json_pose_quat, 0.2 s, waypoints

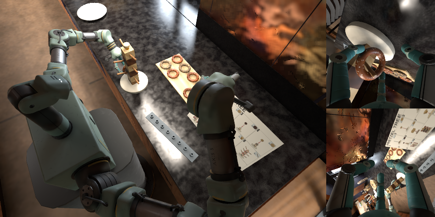R 520 -165 1428, 68 37 -64, -73 23 -64, 33, tips 0 -25 146, 21 12 147, -21 13 147. L 426 480 961, 21 -66 -72, 15 75 -65, 93, tips 0 61 147, 46 -23 147, -46 -22 148. Base. Camera 174 -362 1888, 27 42 -87, 84 -54 1
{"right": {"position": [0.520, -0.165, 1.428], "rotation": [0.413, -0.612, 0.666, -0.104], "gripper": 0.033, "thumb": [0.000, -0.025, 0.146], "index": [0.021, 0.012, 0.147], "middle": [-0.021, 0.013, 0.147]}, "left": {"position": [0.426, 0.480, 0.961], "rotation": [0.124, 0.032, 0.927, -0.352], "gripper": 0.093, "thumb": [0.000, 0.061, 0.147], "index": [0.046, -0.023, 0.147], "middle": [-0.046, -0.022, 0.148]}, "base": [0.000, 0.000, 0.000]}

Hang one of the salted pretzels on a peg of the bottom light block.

{"right": {"position": [0.520, -0.164, 1.428], "middle": [-0.022, 0.012, 0.146]}, "left": {"gripper": 0.096, "thumb": [0.000, 0.063, 0.147], "index": [0.048, -0.023, 0.147], "middle": [-0.048, -0.023, 0.148]}}
